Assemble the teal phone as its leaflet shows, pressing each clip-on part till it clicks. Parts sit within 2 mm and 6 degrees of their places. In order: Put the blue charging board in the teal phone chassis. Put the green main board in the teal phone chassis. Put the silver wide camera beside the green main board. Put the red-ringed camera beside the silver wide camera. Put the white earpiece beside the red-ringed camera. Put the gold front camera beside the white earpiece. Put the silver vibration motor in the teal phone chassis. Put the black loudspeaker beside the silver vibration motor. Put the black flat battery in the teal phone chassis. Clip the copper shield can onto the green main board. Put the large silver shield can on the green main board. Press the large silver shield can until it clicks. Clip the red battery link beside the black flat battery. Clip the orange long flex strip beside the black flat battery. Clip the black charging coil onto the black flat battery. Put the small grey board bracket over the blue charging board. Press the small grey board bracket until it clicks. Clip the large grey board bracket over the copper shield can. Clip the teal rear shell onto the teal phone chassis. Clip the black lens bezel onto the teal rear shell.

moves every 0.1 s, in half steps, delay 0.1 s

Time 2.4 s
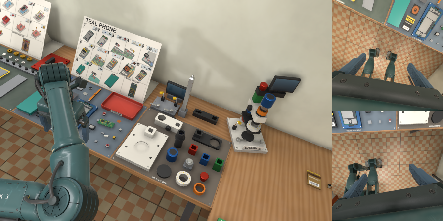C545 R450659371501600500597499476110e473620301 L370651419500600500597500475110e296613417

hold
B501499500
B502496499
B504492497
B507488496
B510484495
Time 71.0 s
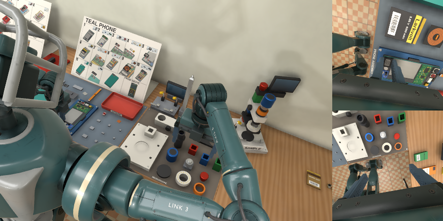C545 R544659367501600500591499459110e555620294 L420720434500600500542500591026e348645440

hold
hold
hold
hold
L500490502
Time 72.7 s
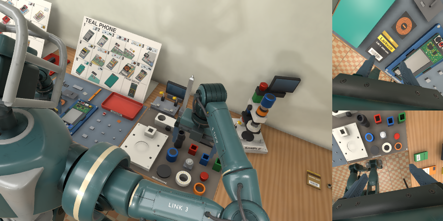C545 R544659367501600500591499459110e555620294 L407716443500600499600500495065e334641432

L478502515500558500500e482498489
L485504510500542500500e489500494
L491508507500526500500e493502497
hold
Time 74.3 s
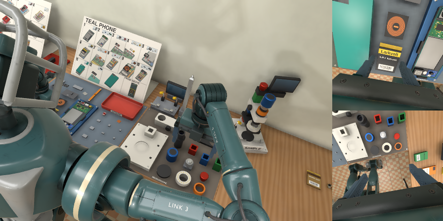C545 R544659367501600500591499459110e555620294 L402721446500600499589500454065e332643430

hold
hold
L500500500500500500486
hold
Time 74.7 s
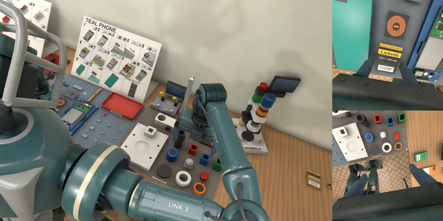C545 R544659367501600500591499459110e555620294 L402722446500600499589500455064e332643430

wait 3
L500500500500500500494
hold
hold
L500490500
L504480499
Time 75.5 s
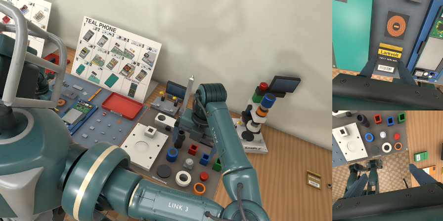C545 R544659367501600500591499459110e555620294 L402721446499600499589500455055e332643430

L520470499
L540464496
L564474492500498500500e552486537
L582488492500496500500e574488547
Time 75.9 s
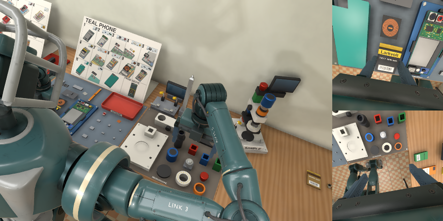C545 R544659367501600500591499459110e555620294 L408715445500600500589500455055e339640435

L586498491
L578500492500498498500
L556510494
L536518495500498500500
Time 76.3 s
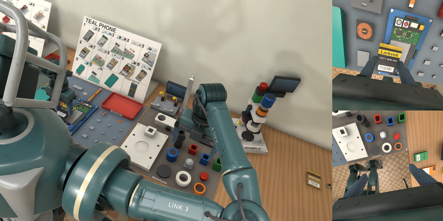C545 R544659367501600500591499459110e555620294 L426715444500600499590500457055e354641443

L518518497
L506514501
hold
L498502500
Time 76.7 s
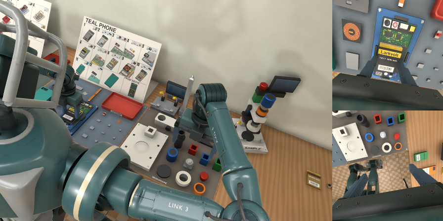C545 R544659367501600500591499459110e555620294 L429718443499600499590500457055e357642444

hold
hold
hold
L502502500
L502504500
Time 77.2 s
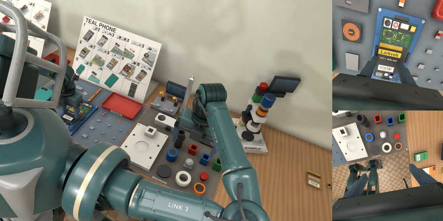C545 R544659367501600500591499459110e555620294 L429718443499600499590500457055e357642444

L502504500
L500504500
L498504500
L496502499
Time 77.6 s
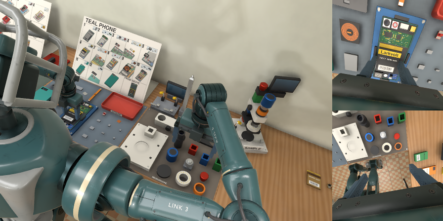C545 R544659367501600500591499459110e555620294 L429719443500600499590500457055e357643444

L496502499
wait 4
L500500500
L500500500500500500510
L500500500500500500506
